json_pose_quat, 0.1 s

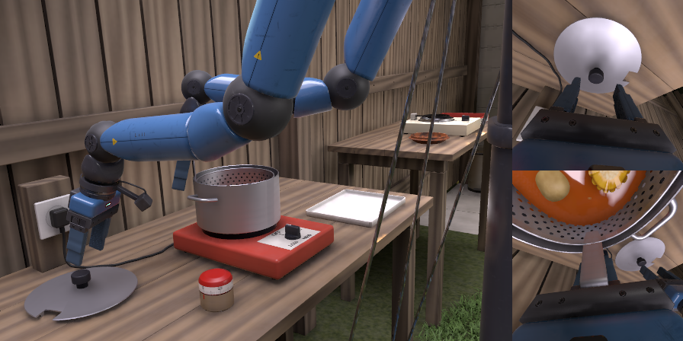R 569 -21 170, 23 16 -96, -59 81 0, 15. L 612 222 97, 33 9 -94, -26 97 0, 61. Base. Camera -75 762 423, 48 -85 -23, -88 -48 -6
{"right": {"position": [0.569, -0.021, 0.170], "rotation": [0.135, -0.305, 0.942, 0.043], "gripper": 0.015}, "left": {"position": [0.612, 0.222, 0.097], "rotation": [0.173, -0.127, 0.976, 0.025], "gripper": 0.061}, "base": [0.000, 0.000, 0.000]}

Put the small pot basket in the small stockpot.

{"right": {"position": [0.568, -0.021, 0.166], "rotation": [0.131, -0.305, 0.942, 0.042], "gripper": 0.000}}
